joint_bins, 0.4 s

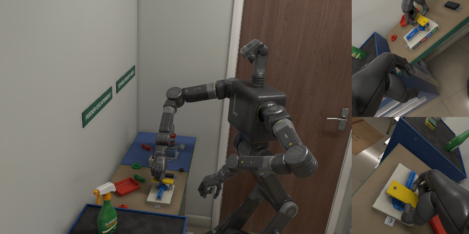R joints 76 25 -111 84 81 -25 -1, 467 -3 61, -2 3 -100, 43 90 1, 18, tips 17 22 107, 17 67 108, 6 45 63, -10 42 56, -22 42 51. L joints 70 77 -111 136 23 -40 57, 301 230 110, -1 0 -100, -87 50 0, 31, tips 15 -24 124, 24 -70 126, 7 -70 125, -10 -40 66, -22 -39 59. Torso joints 373. Base. Camera 899 1495 1059, -29 -88 -38, -96 29 5

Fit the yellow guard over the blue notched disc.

127 126 129 126 130 128 126 8 128 128 128 128 128 128 128 128 128 128 128 128 128 128 128 128 128 128 128 128 128 128 83 128 128 128 128 128 128 128 128 128 128 128 128 128 128 128 128 128 128 128
